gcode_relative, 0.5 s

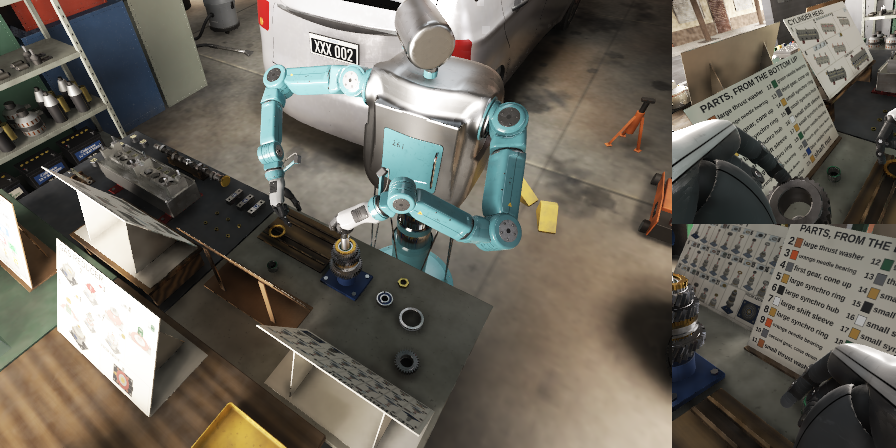R 402 -280 131, -12 48 -87, 97 24 0, 40, tips 15 9 124, 15 85 126, 6 43 74. L 455 -35 277, -26 -43 -87, -85 52 0, 32, tips 17 -15 124, 18 -79 125, 6 -45 63. Base. Camera 1075 396 1105, -54 -40 -74, -56 83 -4

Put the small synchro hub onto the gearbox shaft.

T1 G91 G1 X0.0 Y0.0 Z0.0 A0.0 B0.0 C0.0 S39.6
T2 G91 G1 X-0.1 Y0.6 Z-34.2 A0.0 B0.0 C0.0 S16.7
